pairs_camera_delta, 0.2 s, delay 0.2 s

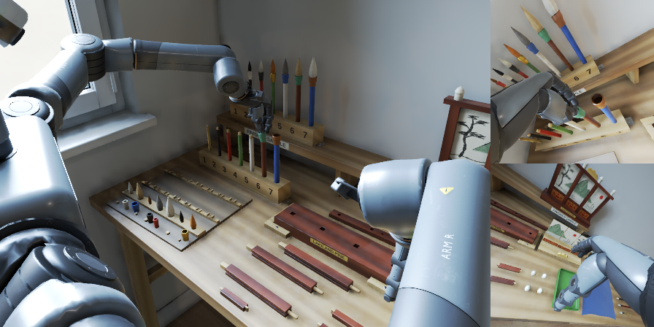R 257 165 593, 5 87 50, 87 -28 41, 96, tips 17 -13 122, 29 106 123, 6 107 125, -18 107 121. L 52 -99 1184, 12 86 50, -55 48 -69, 0, tips 17 -43 121, 24 -56 123, 6 -46 117, -14 -43 57. Base. Camera 711, -5 -87 -49

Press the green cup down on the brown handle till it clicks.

R: position x=+3 y=+0 z=+4 rotation rx=-0.2 ry=-0.1 rz=+0.2 thumb thumb_x=+0 thumb_y=+0 thumb_z=+0 | L: position x=-1 y=+9 z=+6 rotation rx=-0.8 ry=-0.6 rz=+1.0 thumb thumb_x=+0 thumb_y=+1 thumb_z=+0 index index_x=+0 index_y=-1 index_z=+0 middle middle_x=+0 middle_y=-1 middle_z=+0 ring ring_x=+0 ring_y=+0 ring_z=+0 | base forward=+0 left=+0 turn_left=+0.0
